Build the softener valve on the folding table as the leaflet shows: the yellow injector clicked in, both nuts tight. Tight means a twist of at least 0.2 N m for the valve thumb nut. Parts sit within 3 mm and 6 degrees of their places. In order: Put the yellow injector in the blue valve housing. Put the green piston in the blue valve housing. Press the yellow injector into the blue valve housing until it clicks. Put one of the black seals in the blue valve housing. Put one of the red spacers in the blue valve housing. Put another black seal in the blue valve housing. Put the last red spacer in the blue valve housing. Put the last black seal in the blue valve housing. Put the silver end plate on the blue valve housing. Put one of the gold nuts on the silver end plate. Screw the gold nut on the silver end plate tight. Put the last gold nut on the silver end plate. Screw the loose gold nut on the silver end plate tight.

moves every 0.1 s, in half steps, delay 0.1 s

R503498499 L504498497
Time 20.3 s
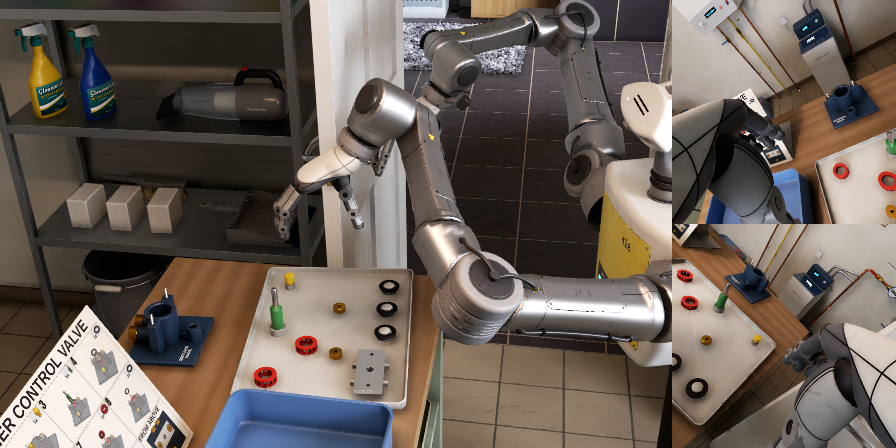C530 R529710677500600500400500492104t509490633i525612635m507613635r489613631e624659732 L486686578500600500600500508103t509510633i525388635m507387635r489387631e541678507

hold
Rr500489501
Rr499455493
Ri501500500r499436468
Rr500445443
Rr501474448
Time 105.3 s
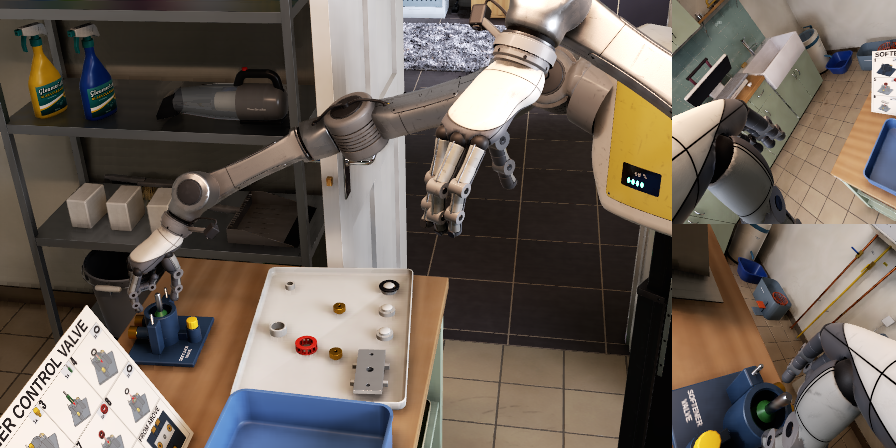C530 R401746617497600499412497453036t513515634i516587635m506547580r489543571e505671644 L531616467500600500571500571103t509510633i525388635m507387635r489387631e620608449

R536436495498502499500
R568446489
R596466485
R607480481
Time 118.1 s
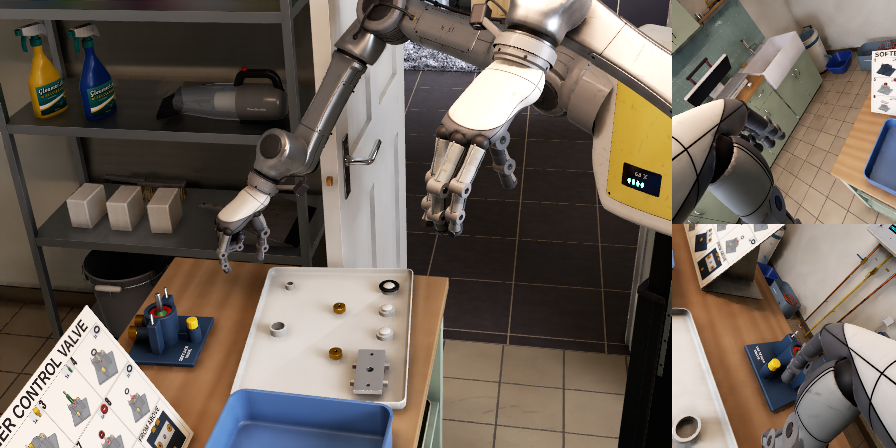C530 R446734630499600500414499449036t513515634i517587635m507547580r489544572e523628679 L531616467500600500571500571103t509510633i525388635m507387635r489387631e620608449

R560496518498496499500
R566498519498494499500
R580498524500494500500
R587496527500494500500
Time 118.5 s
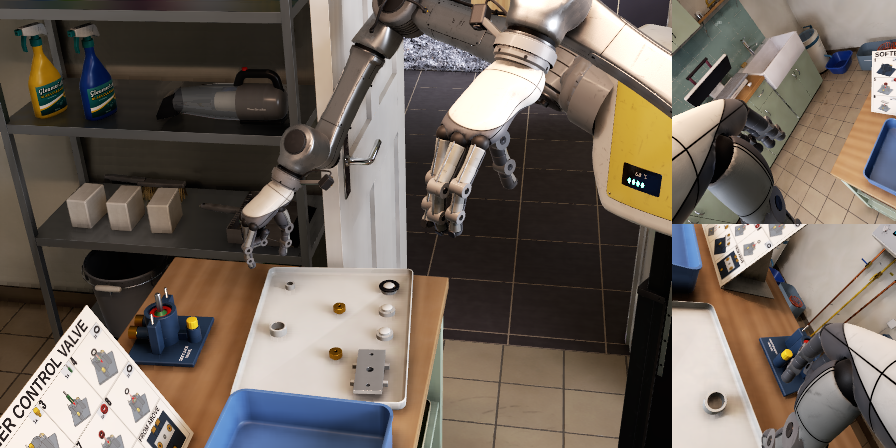C530 R458734634498600499416498446036t513515634i517587635m507547580r489544572e531627687 L531616467500600500571500571103t509510633i525388635m507387635r489387631e620608449

R577496525
R563498517498496499500
R552498512497496501500e547518532
R553500515500496500500e569536545
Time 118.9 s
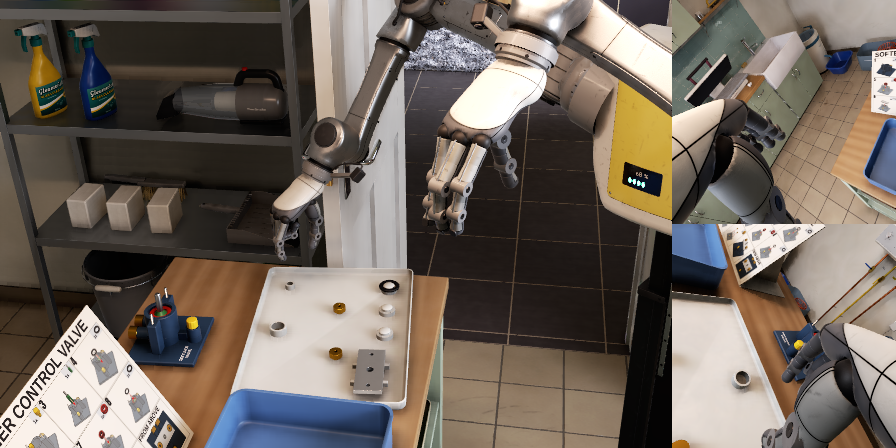C530 R472734638498600499418498444036t513515634i517587635m507547580r489544572e542627695 L532616467500600500571500571103t509510633i525388635m507387635r489387631e620608449

R575504524500494500500e603560557
R602510528501492498500e627578558
R610514530500492500500e642584547
R608518529500492500500e639582530
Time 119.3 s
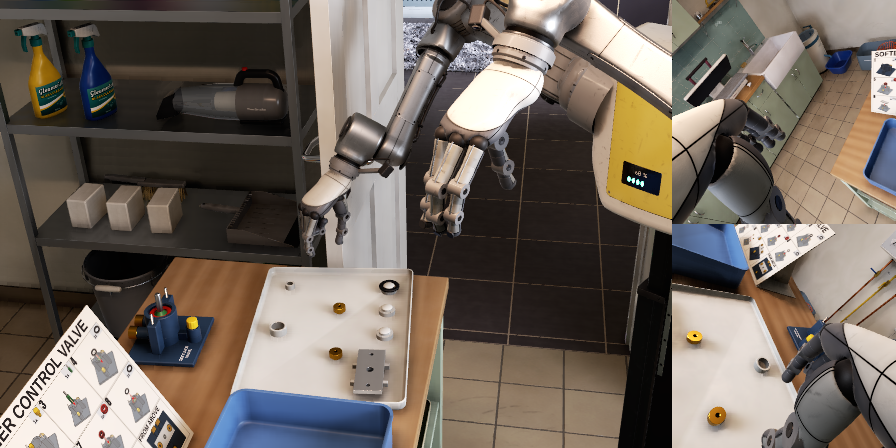C530 R488736643498600498420497440036t513515634i517587635m507547580r489544572e563637706 L531616467500600500571500571103t509510633i525388635m507387635r489387631e620608449

R602528528500492500500e633580514
R598538528502492501500e624572501
R586550524500492500500e599556493
R572560522501492498500e569540491
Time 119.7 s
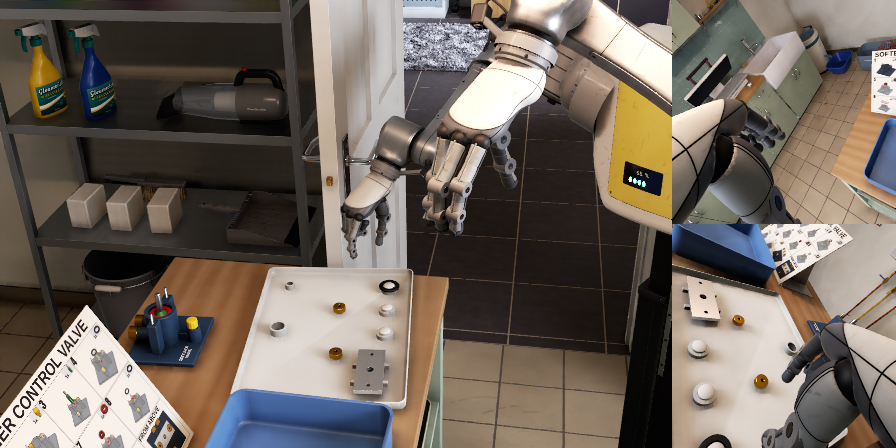C530 R508742649497600498423496436036t513515634i517587635m507547580r489544572e592654710 L531616467500600500571500571103t509510633i525388635m507387635r489387631e620608449

R551562514501494498500
R530556508500494500500
R513540504
R505524503
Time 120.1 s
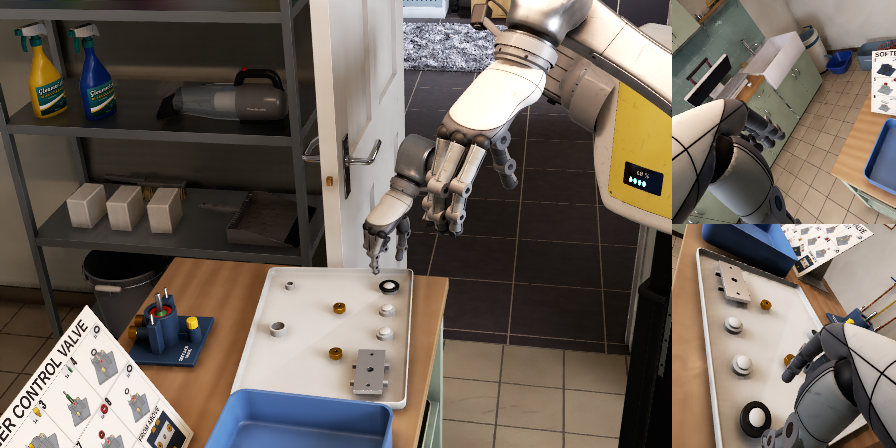C530 R517754652497600498426497433036t513515634i517587635m507547580r489544572e602661709 L532616467500600500571500571103t509510633i525388635m507387635r489387631e620608449

R504510500
hold
hold
hold
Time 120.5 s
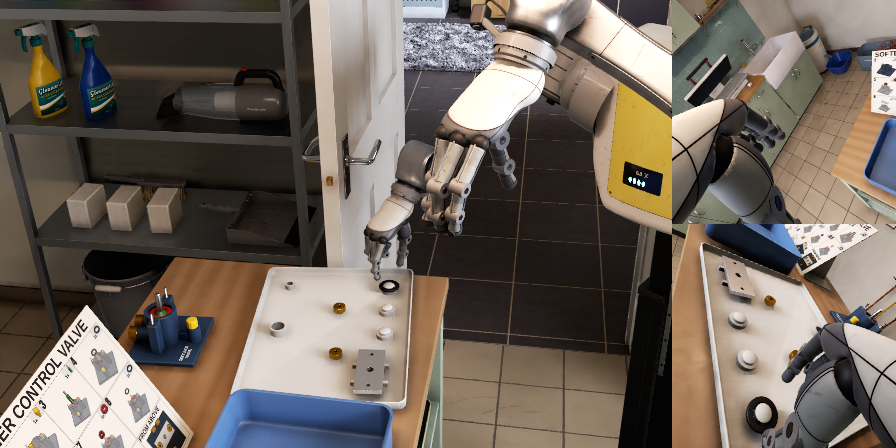C530 R517757652498600498426497432036t513515634i517587635m507547580r489544572e602663708 L531616467500600500571500571103t509510633i525388635m507387635r489387631e620608449

hold
hold
R502498501
R502500501
hold
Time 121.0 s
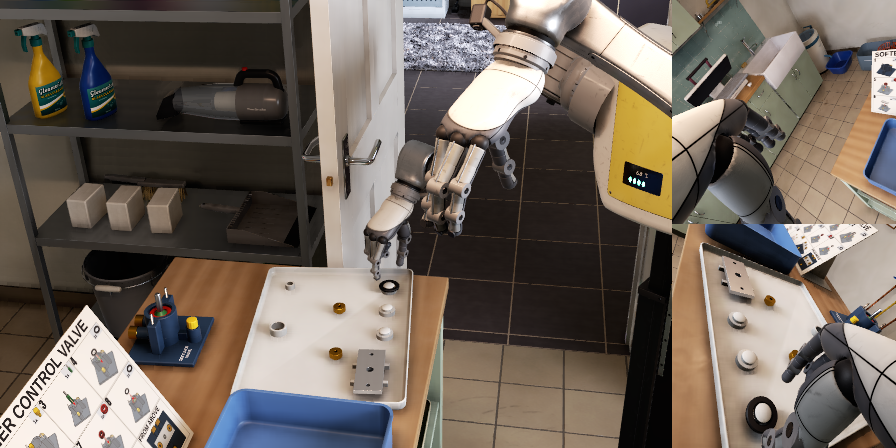C530 R517757652498600498426497432036t513515634i517587635m507547580r489544572e602663708 L531616467500600500571500571103t509510633i525388635m507387635r489387631e620608449

R502498501
hold
hold
R501508498
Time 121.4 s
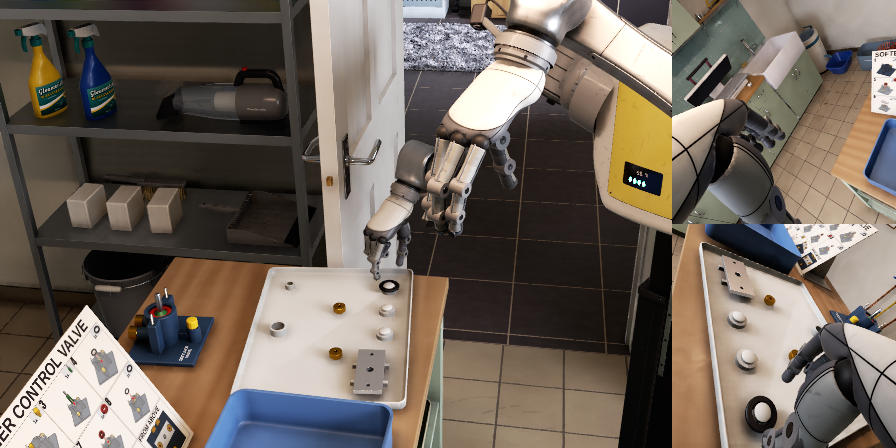C530 R517757652498600498426497432036t513515634i517587635m507547580r489544572e602663708 L531616467500600500571500571103t509510633i525388635m507387635r489387631e620608449

R501518498
R500528500
R500532500
R501534498
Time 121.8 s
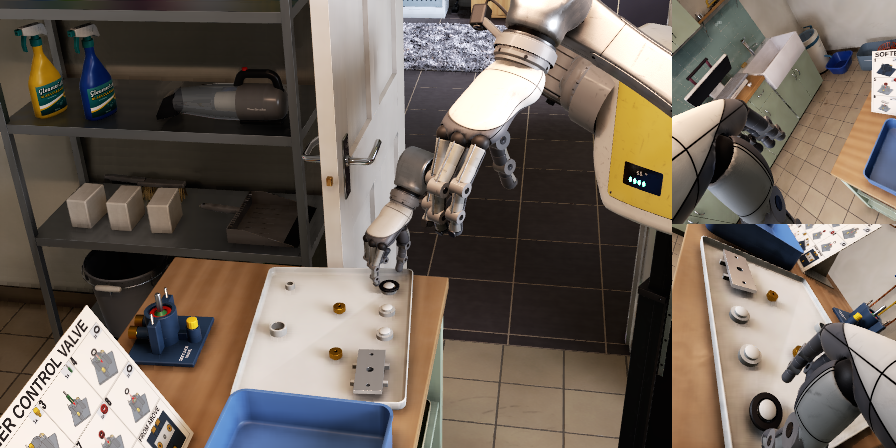C530 R516761652498600498426497433036t513515634i517587635m507547580r489544572e601666708 L531616467500600500571500571103t509510633i525388635m507387635r489387631e620608449

R501528498
R504520500
R504510500
hold
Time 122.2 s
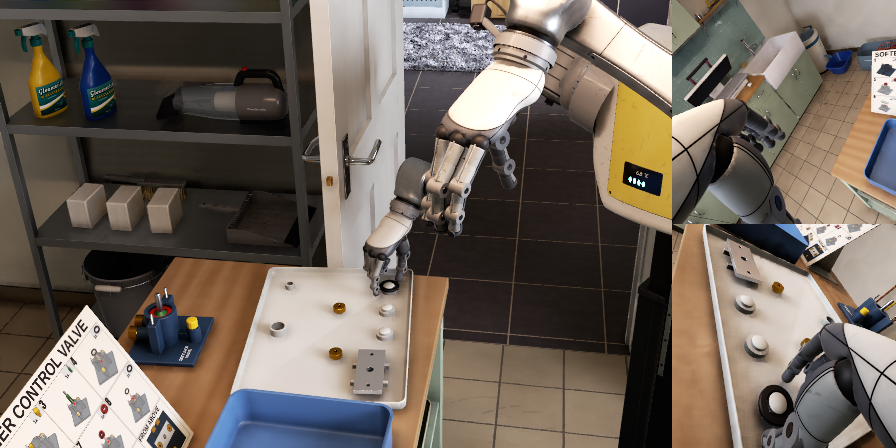C530 R516767652498600498426497432036t513515634i517587635m507547580r489544572e600670706 L531616467500600500571500571103t509510633i525388635m507387635r489387631e620608449

hold
R502498501
hold
Ri500498500
Rt500503500i499495500
hold
Ri500495500
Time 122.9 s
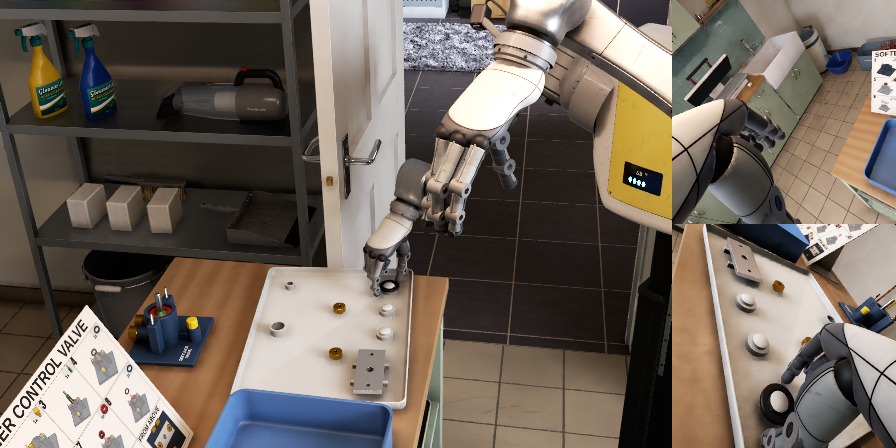C530 R516767652498600498426497432034t513516634i516584635m507547580r489544572e600671706 L531616467500600500571500571103t509510633i525388635m507387635r489387631e620608449

Rt500503500i500495500
Ri500495500
Rt501503500i500495500
Rt501504500i500495500
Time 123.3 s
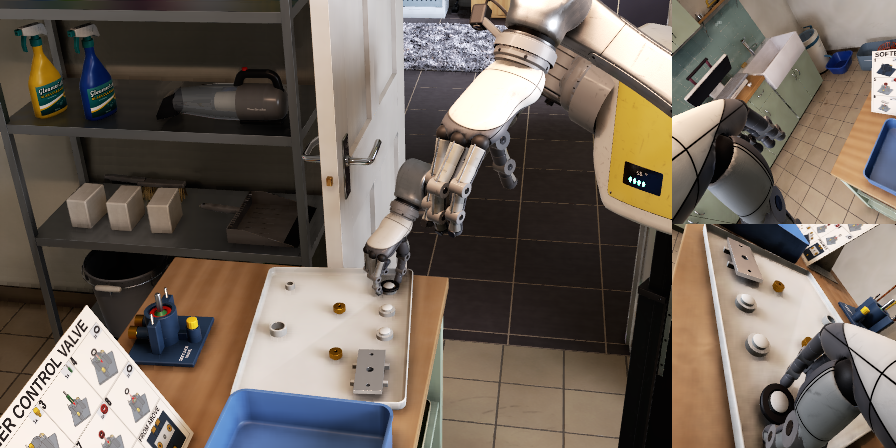C530 R516767652498600498426497433028t513519634i516578635m507547580r489544572e600671706 L531616467500600500571500571103t509510633i525388635m507387635r489387631e620608449

Rt501504500i500495500
Rt500501500i500498500
Rt500505499i501494499m500500498r500500498
Rt500506499m500500496r500500497
Rt501507499i501493499r500500497
Rt500507499m500500497r500500497
Rt500507499m500500497r500500497
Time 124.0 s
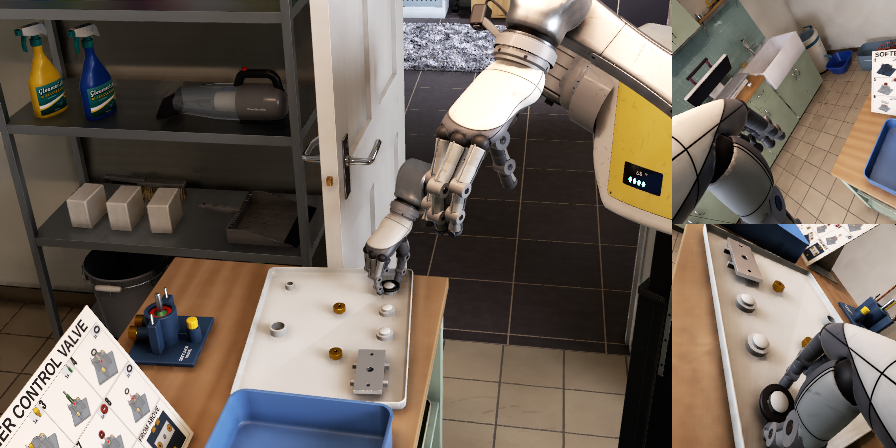C530 R516767652498600498426497433025t514521634i517576636m507547576r489544569e600671706 L531616467500600500571500571103t509510633i525388635m507387635r489387631e620608449

Rt500507499m500500497r500500497
R503496499
R503486499t500506499m500500498r500501498
R500474500500502500500
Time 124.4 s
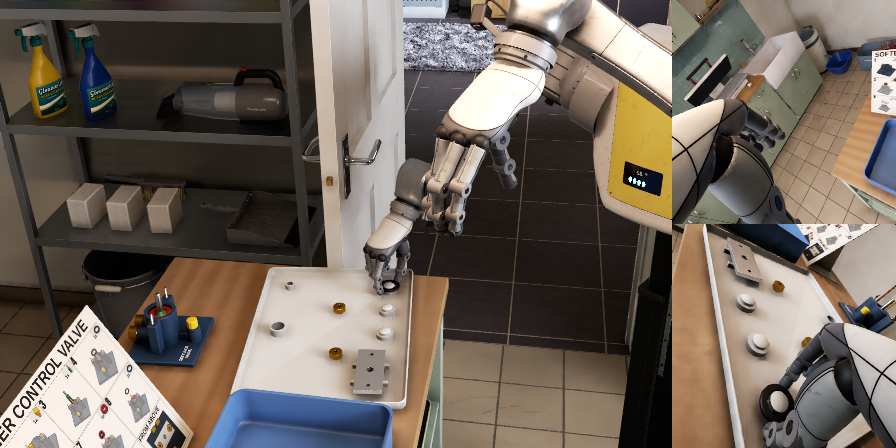C530 R516767652498600498426497432025t514521634i517576636m507547573r489544565e600671706 L531616467500600500571500571103t509510633i525388635m507387635r489387631e620608449

R492458498500506500500
R478446491500510500500
R450440484500512500500
R425442476500512500500
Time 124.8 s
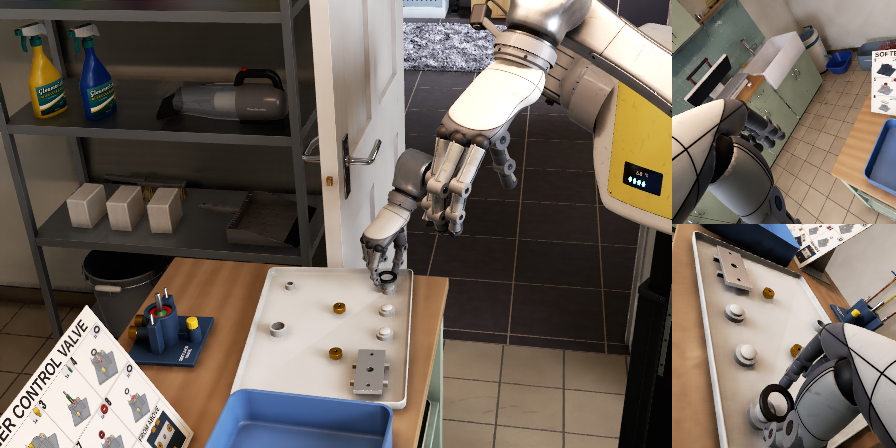C530 R514760651498600498424497435025t514521634i517576636m507548572r489545564e601669707 L531616467500600500571500571103t509510633i525388635m507387635r489387631e620608449

R407448472500514500500
R401456469501514503500
R400462468501514503500
R401466469501514503500
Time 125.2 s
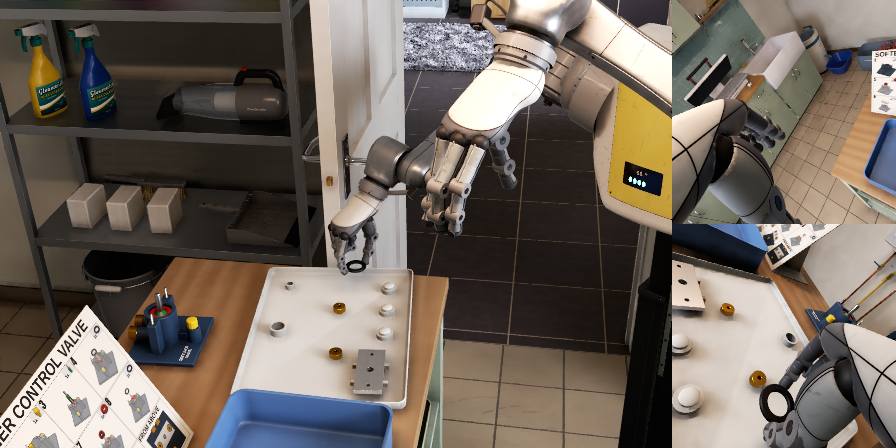C530 R496749646498600498418497443025t514521634i517576636m507548572r489545564e589673705 L531616467500600500571500571103t509510633i525388635m507387635r489387631e620608449

R401468471500516500500
R399470470500516500500
R397470469501514503500
R400472468501514503500
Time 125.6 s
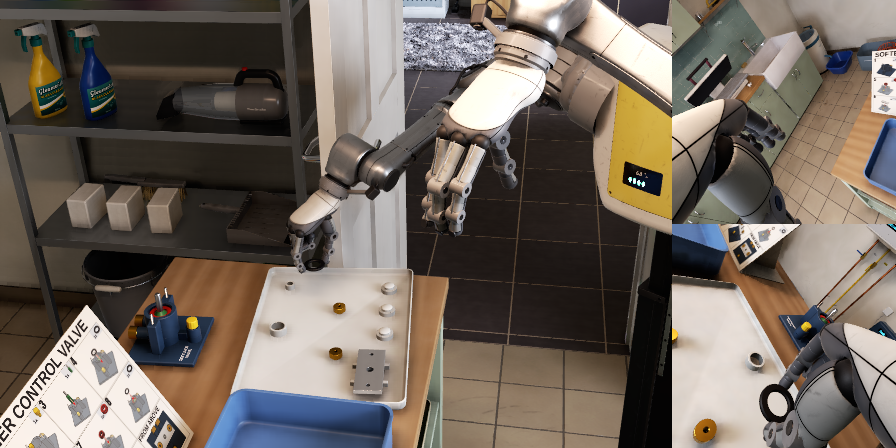C530 R475743639498600498412497452025t514521634i517576636m507548572r489545564e571679700 L532616467500600500571500571103t509510633i525388635m507387635r489387631e620608449

R400472468501514503500
R400472468501514503500
R399472470501514503500
R399476470502516501500
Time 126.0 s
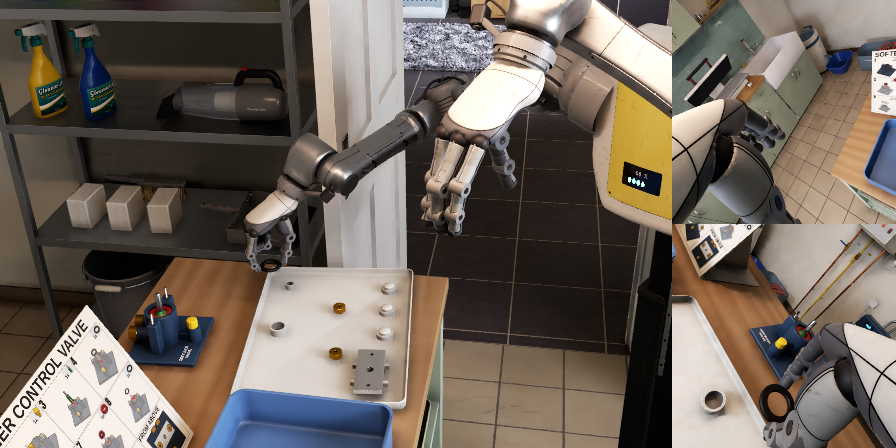C530 R453738633497600499408497461025t514521634i517576636m507548572r489545564e553682691 L531616467500600500571500571103t509510633i525388635m507387635r489387631e620608449

R398476468502516501500
R398478468501514503500
R398482468501514503500
R398488468501514503500
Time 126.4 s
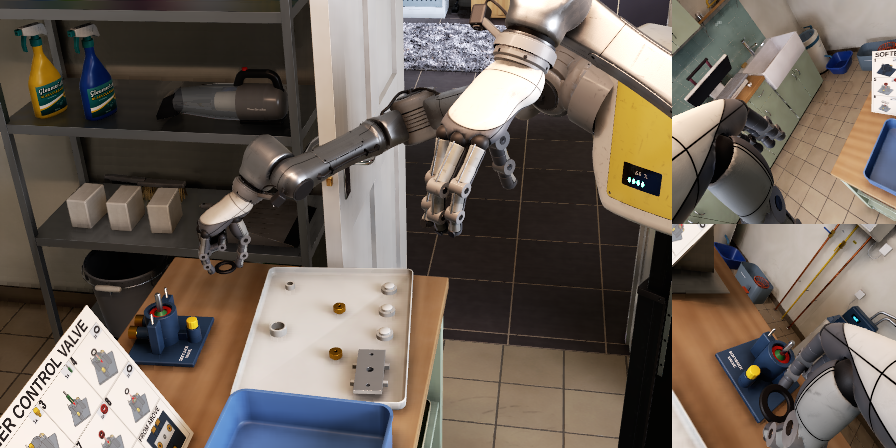C530 R432734626498600499404498471025t514521634i517576636m507548572r489545564e535683678 L531616467500600500571500571103t509510633i525388635m507387635r489387631e620608449

R400494468501514503500
R405500471501514503500
R423508475501512503500
R443514481501508503500
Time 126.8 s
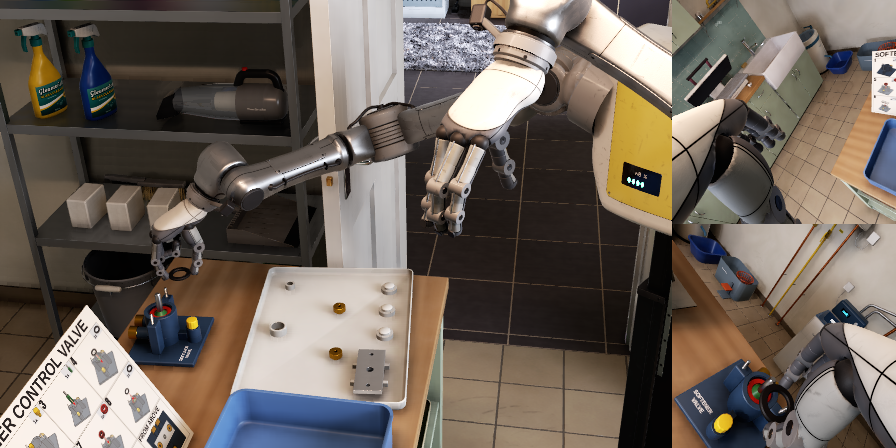C530 R411733620498600499402498481025t514521634i517576636m507548572r489545564e519683660 L531616467500600500571500571103t509510633i525388635m507387635r489387631e620608449

R470518489501506503500
R489516495
R501510498
R503502499501500503500
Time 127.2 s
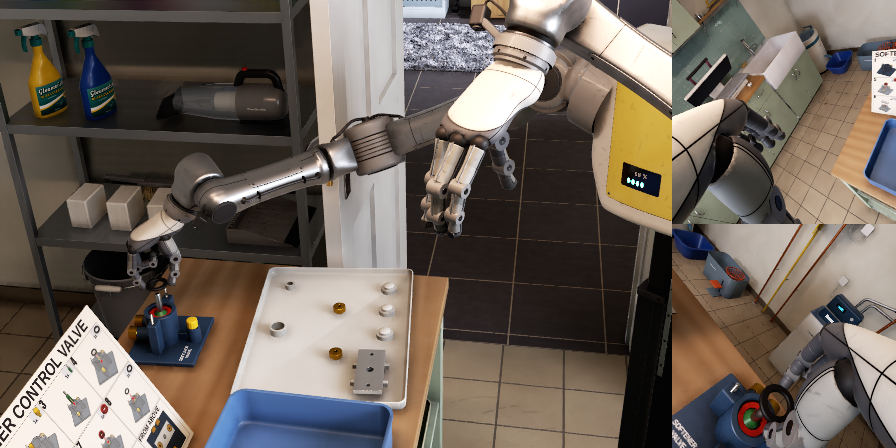C530 R402736617498600499401498486025t514521634i517576636m507548572r489545564e513684649 L531616467500600500571500571103t509510633i525388635m507387635r489387631e620608449

R504500500501500503500
hold
hold
hold
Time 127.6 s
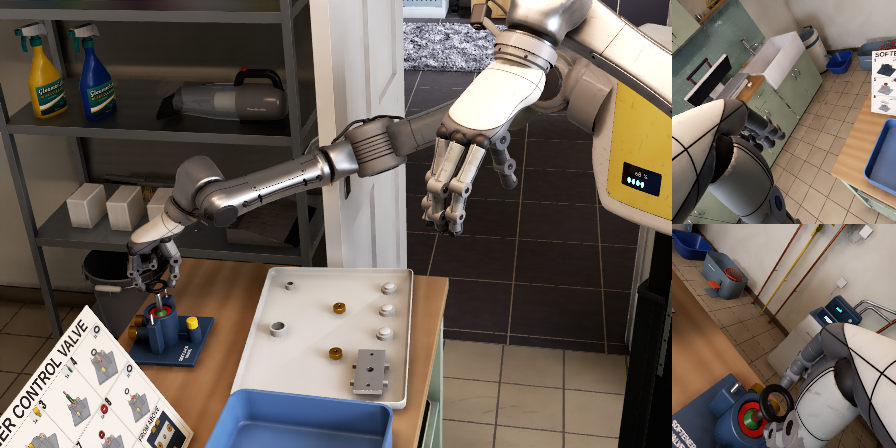C530 R402737617497600500401497486025t514521634i517576636m507548572r489545564e513685649 L531616467500600500571500571103t509510633i525388635m507387635r489387631e620608449

hold
R504496500
R506494501
hold
R504496500
hold
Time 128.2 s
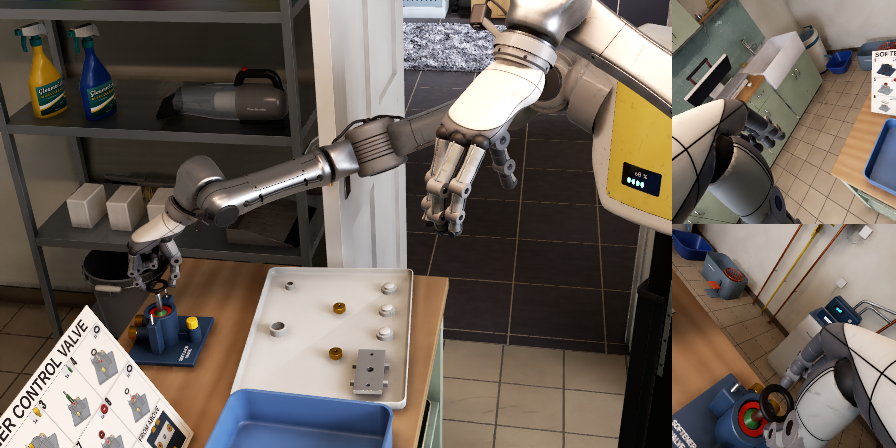C530 R402737617496600500401496486025t514521634i517576636m507548572r489545564e513685649 L531616467500600500571500571103t509510633i525388635m507387635r489387631e620608449

hold
R503506499
R501516498
R500530500
R500536500
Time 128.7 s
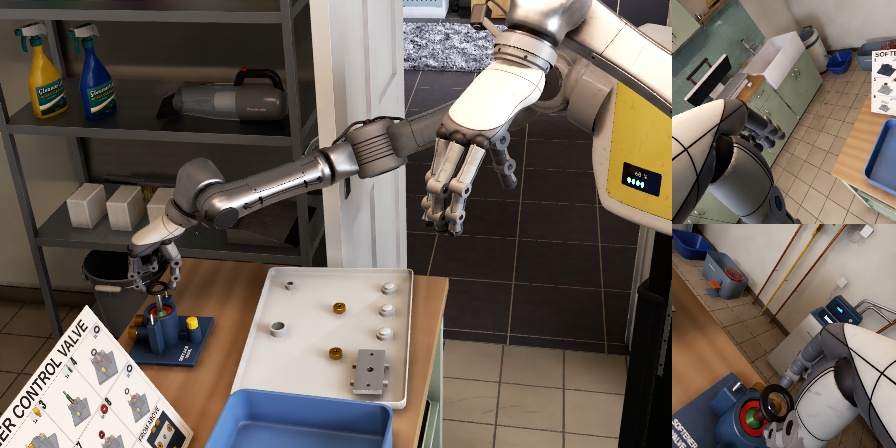C530 R402739617497600500401497486025t514521634i517576636m507548572r489545564e513685648 L531616467500600500571500571103t509510633i525388635m507387635r489387631e620608449

R503536499
R504530500
R506522501500500500500
R504512502
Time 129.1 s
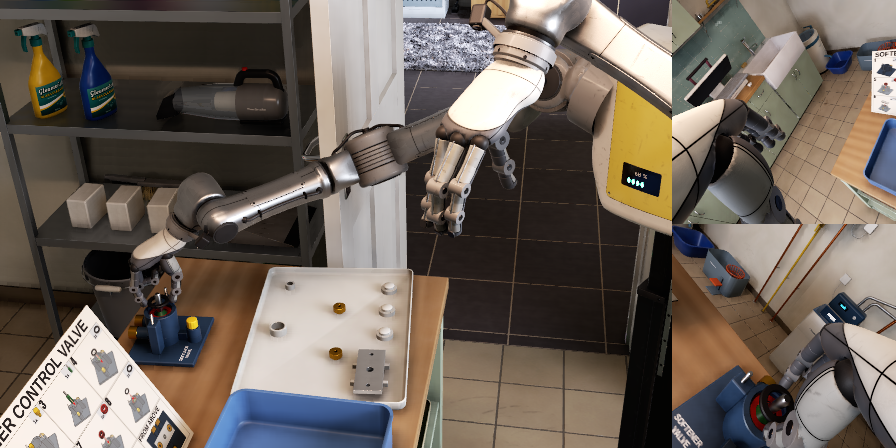C530 R401747617497600500401497486025t514521634i517576636m507548572r489545564e513688645 L531616467500600500571500571103t509510633i525388635m507387635r489387631e620608449

R504504500
hold
hold
hold
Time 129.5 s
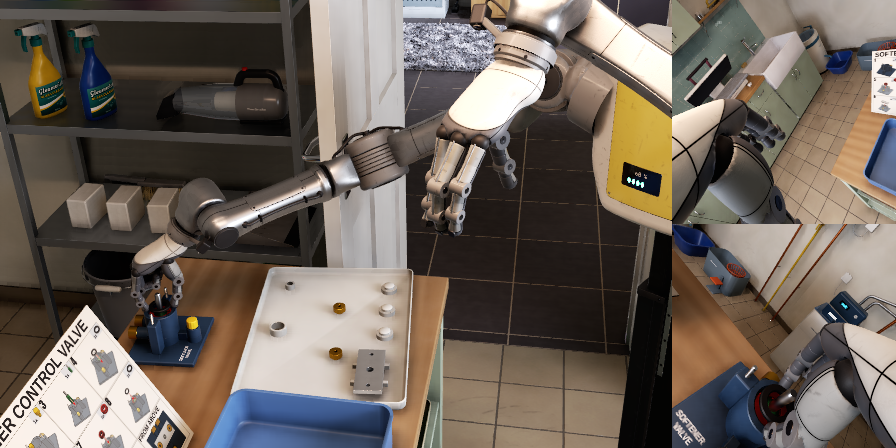C530 R401749617497600500401497486025t514521634i517576636m507548572r489545564e513689644 L531616467500600500571500571103t509510633i525388635m507387635r489387631e620608449

Rt501503500i500497499
Rt500501500i500500501
Rt500499500i500501500
hold
Rt500499500i500501500
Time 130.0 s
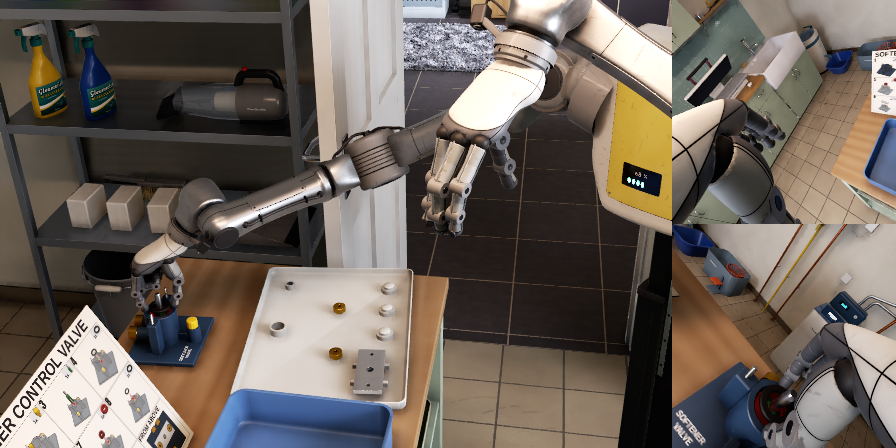C530 R401749617497600500401497486027t513520634i517577636m507548572r489545564e513689644 L531616467500600500571500571103t509510633i525388635m507387635r489387631e620608449

Rt500499500i500501500
Rt499495500i500506500
Rt499492500i500513499m500500504r500499503
Rt498490500i500514499m500500506r500499505
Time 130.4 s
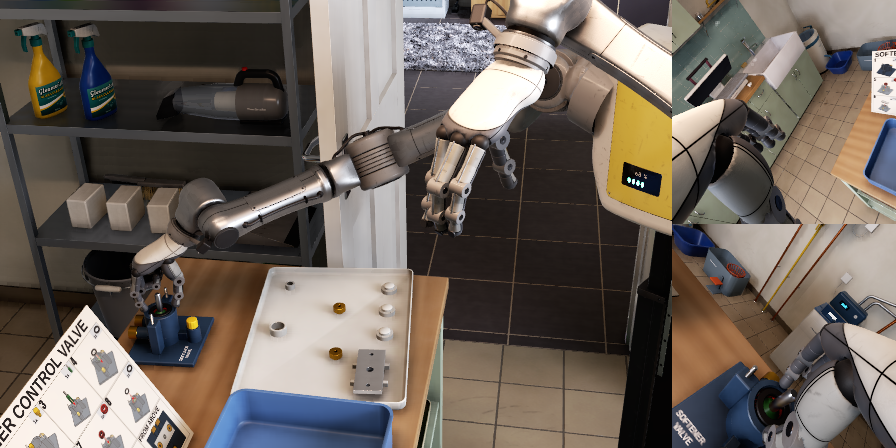C530 R401749617497600500401497486031t513517634i517580636m507547572r489545564e513689644 L531616467500600500571500571103t509510633i525388635m507387635r489387631e620608449

Rt498490500i500512500m500500506r500499506
Rt499494500i500506500m500500504
Rt500498500i500502500m500500503
Rt500501500r500500501
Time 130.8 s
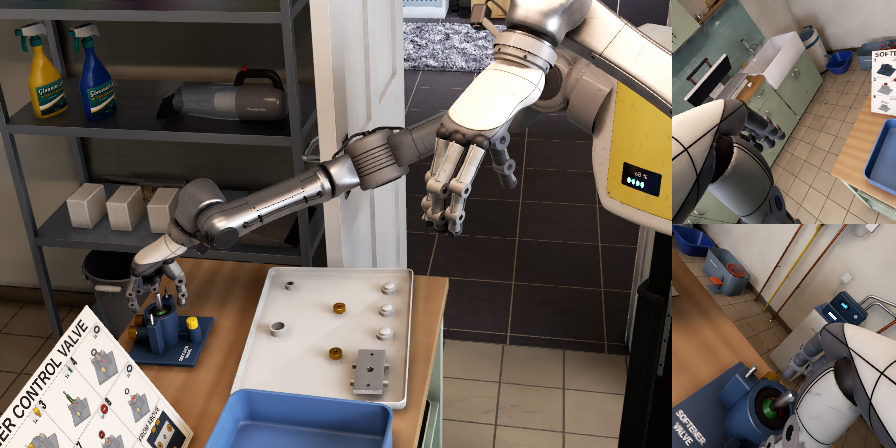C530 R401749617497600500401497486048t511506634i516594635m507547579r489544570e513689644 L531616467500600500571500571103t509510633i525388635m507387635r489387631e620608449

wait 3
R504488500
R504474500500502500500
R507454499
R517436497500504500500
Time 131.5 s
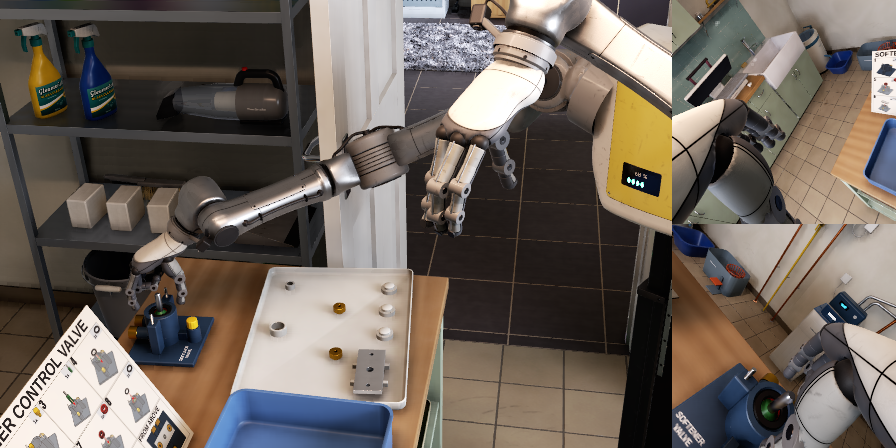C530 R401747617497600500401497486047t511507634i516594635m507547580r489544571e513688645 L531616467500600500571500571103t509510633i525388635m507387635r489387631e620608449

R542434487500506500500
R575450474498506499500
R600470464499506497500
R612488462499506497500
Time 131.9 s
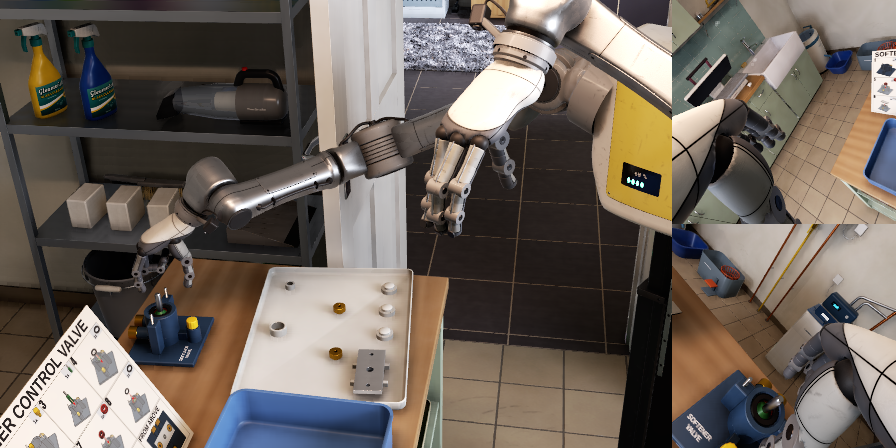C530 R409735614496600500401496490047t511507634i516594635m507547580r489544571e518688654 L531616467500600500571500571103t509510633i525388635m507387635r489387631e620608449

R613496460499506497500
R613500460499506497500
R612500459500508496500
R612500459500508496500
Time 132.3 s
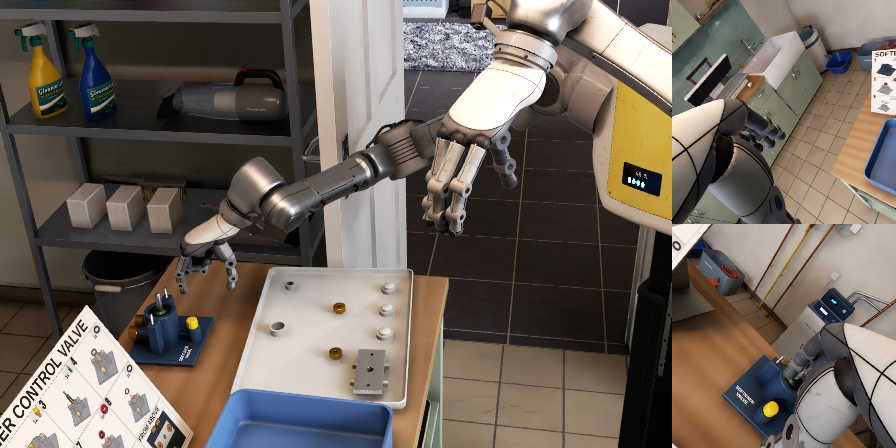C530 R431734607496600500400496494047t511507634i516594635m507547580r489544571e529694663 L532616467500600500571500571103t509510633i525388635m507387635r489387631e620608449

R613500460500506496500e537526511
R615502461499506497500e536526509
R613502460501506498500
R613506460500506496500
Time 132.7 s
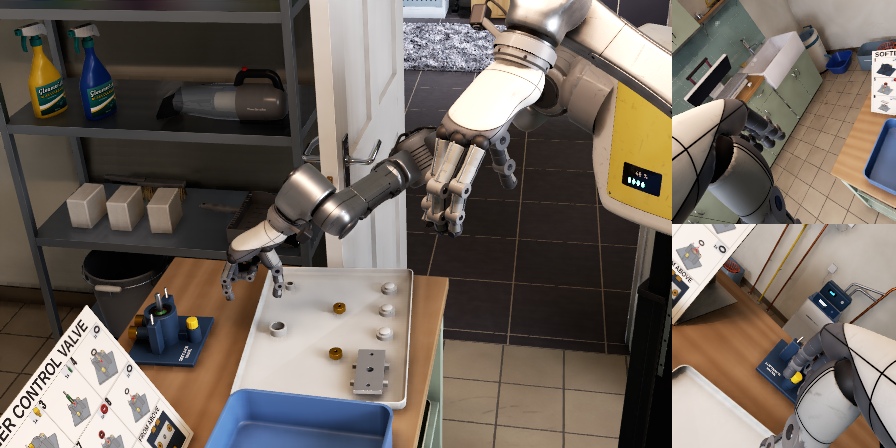C530 R454734599497600499400497500047t511507634i516594635m507547580r489544571e538700666 L531616467500600500571500571103t509510633i525388635m507387635r489387631e620608449

R612508459500506496500
R612512459500506496500
R612520459501506498500
R611528461502506496500e538540476
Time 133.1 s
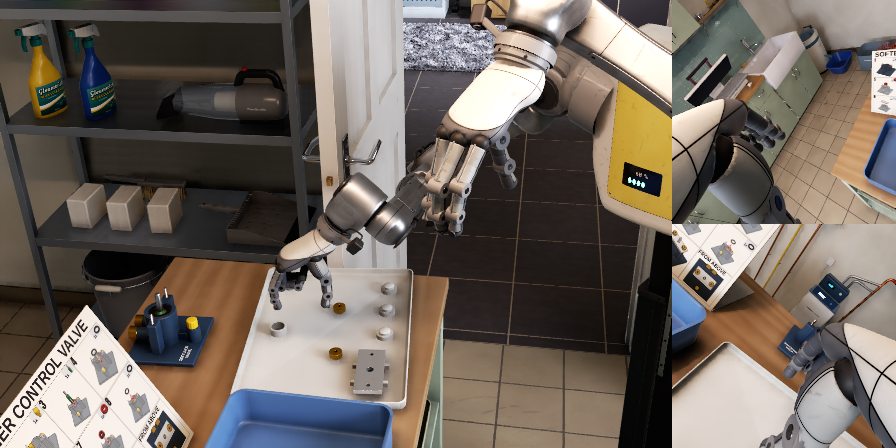C530 R476735591498600499400498504047t511507634i516594635m507547580r489544571e546708665 L531616467500600500571500571103t509510633i525388635m507387635r489387631e620608449

R605540463500506496500e541540476
R595552466499506497500e546538474
R573560474501506498500e545536477
R548560484501506498500e537524485
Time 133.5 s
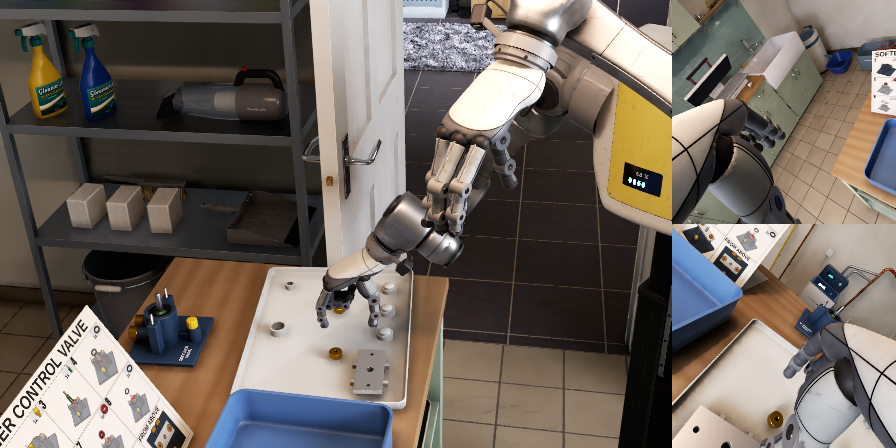C530 R497743584499600499400499509047t511507634i516594635m507547580r489544571e556716661 L531616467500600500571500571103t509510633i525388635m507387635r489387631e620608449

R527550491
R513534495
R505518498
hold
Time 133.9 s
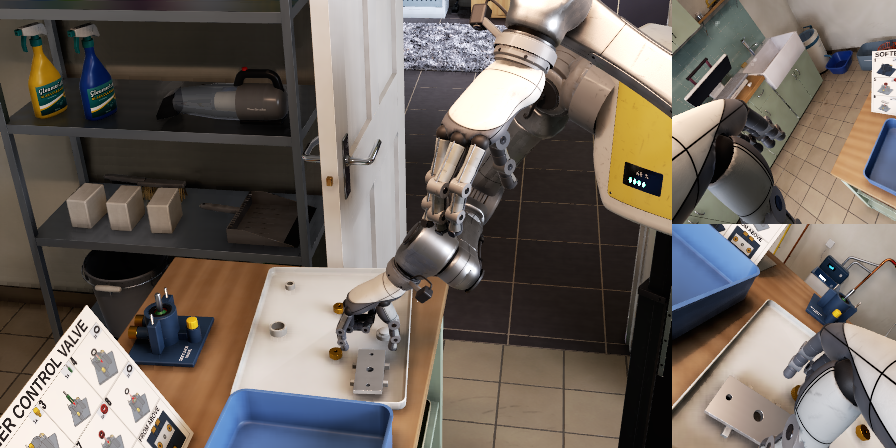C530 R503754582499600500401499512047t511507634i516594635m507547580r489544571e562720659 L531616467500600500571500571103t509510633i525388635m507387635r489387631e620608449

hold
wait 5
Ri500501500m500500501
Rt499496500i502506501m499501512
Rt498490500i505512501m498515537
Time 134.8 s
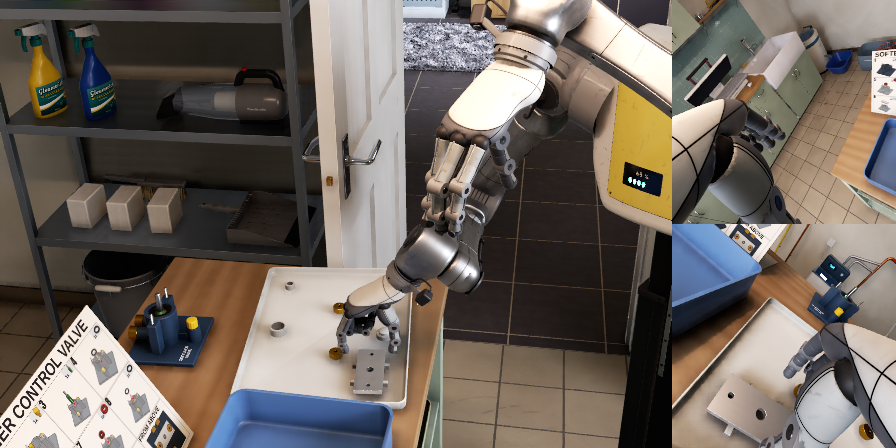C530 R503754582500600500401500511047t511507634i516594635m507547581r489544571e563720659 L531616467500600500571500571103t509510633i525388635m507387635r489387631e620608449

Rt498485499i506512500m499539550
Rt498486499i507512499m501561541
Rm502546519
Rm501528502
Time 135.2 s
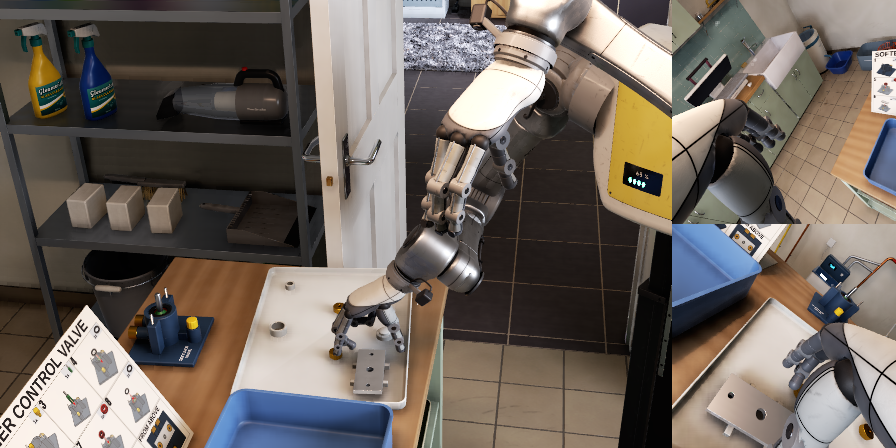C530 R503754582500600500401500511095t509491633i524610635m506594635r489544571e563720659 L531616467500600500571500571103t509510633i525388635m507387635r489387631e620608449

Rm500511499
hold
hold
R503502499t501505501i500495501m500495501
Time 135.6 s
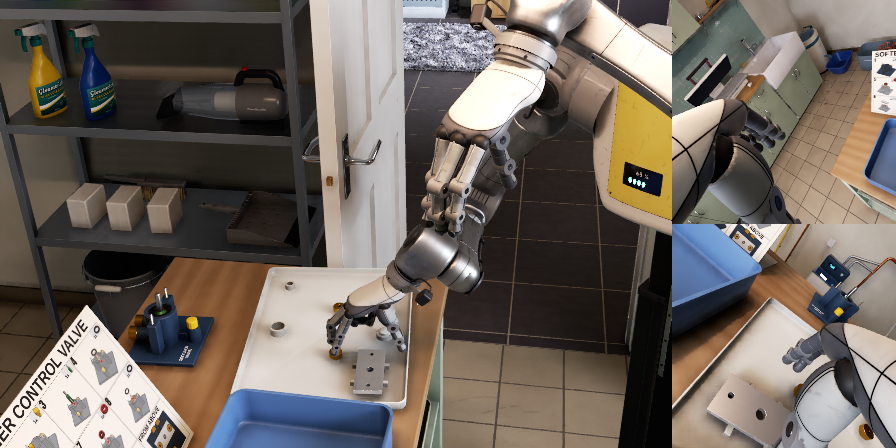C530 R503754582500600500401500511104t509490633i525612635m507612635r489544571e563720659 L531616467500600500571500571103t509510633i525388635m507387635r489387631e620608449

R502504501t501508501i500492501m500491500
R502506501t502511500i500489500m500489500
R502506501t502511500i500490500m500489500
R503508499t502510500i500490500m500495500
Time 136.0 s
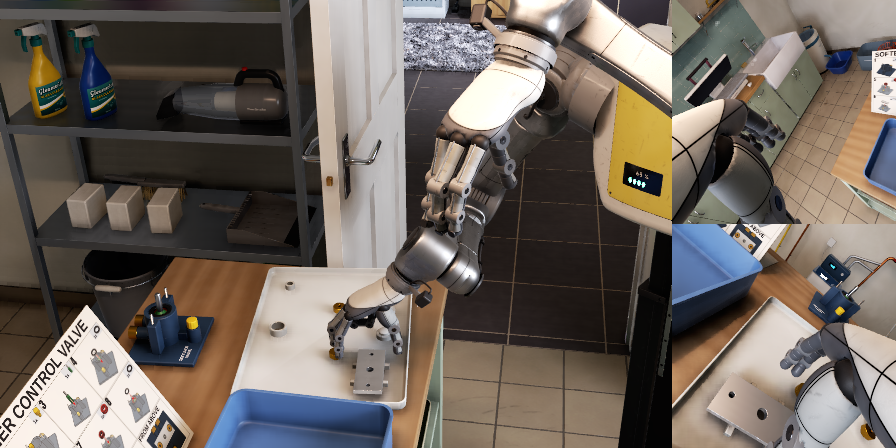C530 R503756582500600500401500511086t510500634i525602636m506602635r489544571e563720659 L531616467500600500571500571103t509510633i525388635m507387635r489387631e620608449

R503510499t501504500i500496500m500495500
R504522502t500501500i500501500m501500500
R504536502501500498500t500504500i500499500m500496500r500500499
R504540502t500501500i500499500m500499500r500500501
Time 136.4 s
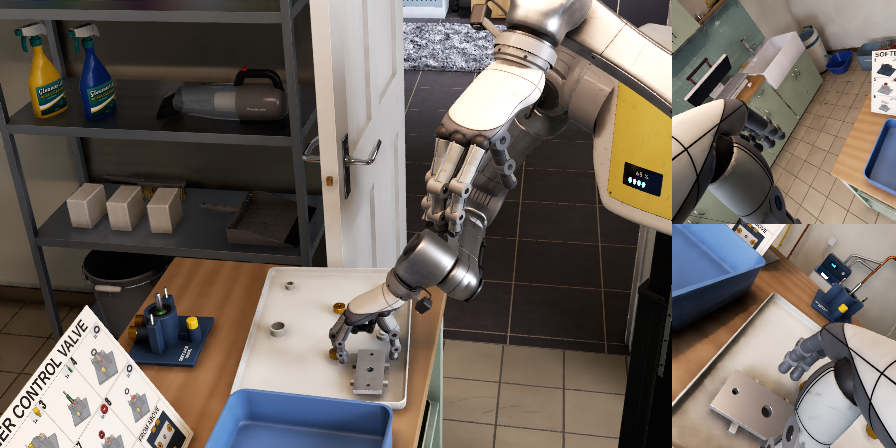C530 R503760582500600500401500511075t511506634i525597636m507597635r489544571e564721659 L531616467500600500571500571103t509510633i525388635m507387635r489387631e620608449

R503534499t500502500i501500500r500500501
R503522499t500506500i500498500m500497500r500500499e500500500
R503512499t500501500i500501500m500499500r500500499
R502504501t500504500i500498500m500498500
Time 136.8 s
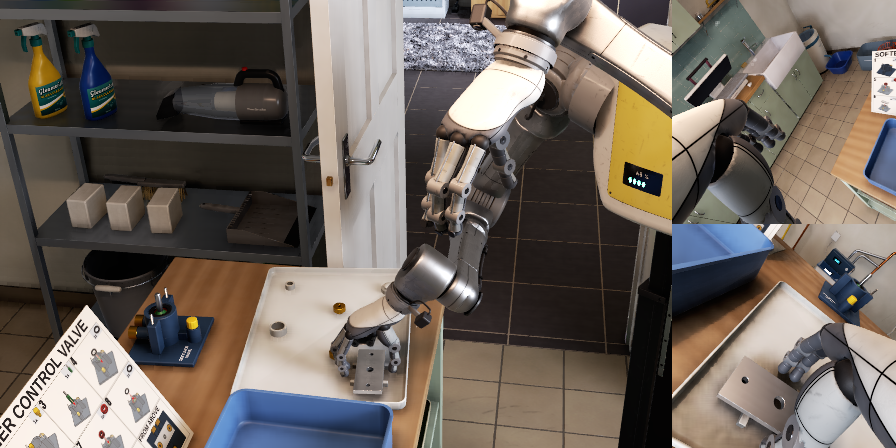C530 R503766582501600501401501512068t512510634i526595636m507594635r489544571e566721659 L531616467500600500571500571103t509510633i525388635m507387635r489387631e620608449

Rt499497500r500500501
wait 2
Rt501504500i500498500m500497500
Ri500496500m500495500
Ri500496500m500495500
